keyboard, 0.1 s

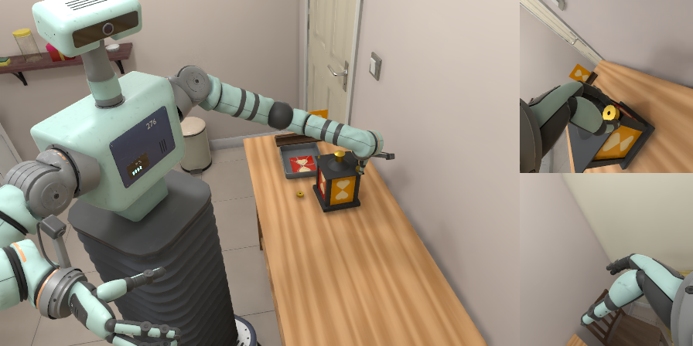R -149 427 268, 90 27 35, 36 0 -93, 81, tips 13 -10 103, 18 89 104, 3 90 105. L 295 833 1016, 0 100 1, -4 1 -100, 22, tips 13 -22 104, 20 -57 105, 6 -57 105. Base. Camera 1008, -4 63 77, 100 6 0

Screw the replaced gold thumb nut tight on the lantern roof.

L> w1 e11 x15 thumb 0 0 -1
